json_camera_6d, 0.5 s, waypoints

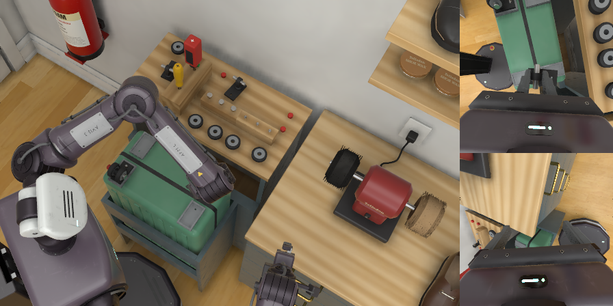R 139 306 1473, 12 1 99, -25 97 2, 110. L -94 90 1623, -32 12 94, 76 -56 33, 23. Base. Camera 2448, 3 -41 -91
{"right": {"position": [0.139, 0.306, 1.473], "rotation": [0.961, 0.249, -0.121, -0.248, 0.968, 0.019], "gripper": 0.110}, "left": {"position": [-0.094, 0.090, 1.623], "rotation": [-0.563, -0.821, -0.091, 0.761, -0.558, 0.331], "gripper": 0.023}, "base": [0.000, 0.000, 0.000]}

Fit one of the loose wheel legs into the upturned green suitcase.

{"right": {"position": [0.139, 0.306, 1.473], "rotation": [0.960, 0.255, -0.113, -0.255, 0.967, 0.018], "gripper": 0.110}, "left": {"position": [-0.131, 0.185, 1.672], "rotation": [-0.721, -0.632, -0.285, 0.529, -0.767, 0.362], "gripper": 0.000}, "base": [0.000, 0.000, 0.000]}
